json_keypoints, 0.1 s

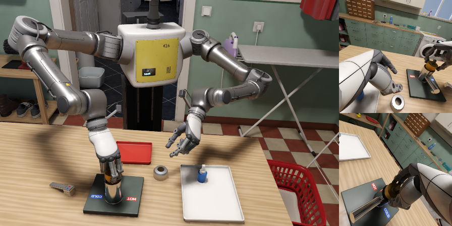R 668 -347 140, 0 -1 -100, 99 14 0, 42, tips 14 22 134, 26 80 136, 7 80 135, -11 47 60. L 636 -130 152, -6 -70 -71, -100 8 0, 20, tips 14 -25 134, 16 -76 136, 7 -47 80, -11 -43 71. Base. Camera 1333 -454 773, -78 35 -52, 37 93 6
{"right": {"points": [667.7, -346.3, 260.2, 637.4, -351.3, 140.2, 698.7, -342.7, 140.3], "thumb": [13.9, 22.0, 134.0], "index": [25.8, 80.2, 135.5], "middle": [6.7, 79.9, 135.5], "ring": [-10.7, 46.7, 60.3]}, "left": {"points": [643.6, -45.3, 237.2, 616.2, -127.9, 152.2, 656.5, -131.3, 152.1], "thumb": [14.3, -25.0, 134.4], "index": [16.4, -75.9, 135.8], "middle": [7.0, -47.3, 80.3], "ring": [-10.8, -43.5, 71.4]}, "base": [0.0, 0.0, 0.000]}

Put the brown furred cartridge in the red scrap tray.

{"right": {"points": [667.6, -347.0, 269.4, 644.2, -350.1, 149.5, 690.3, -344.1, 149.4], "thumb": [13.4, 40.5, 130.0], "index": [24.3, 67.1, 132.9], "middle": [6.6, 67.9, 131.9], "ring": [-10.7, 46.0, 60.7]}, "left": {"points": [643.2, -45.3, 237.5, 616.0, -127.9, 152.5, 656.0, -131.3, 152.4], "thumb": [14.5, -25.9, 133.9], "index": [16.1, -76.2, 135.8], "middle": [7.0, -47.3, 80.6], "ring": [-10.8, -43.5, 71.7]}, "base": [0.1, -0.1, 0.000]}
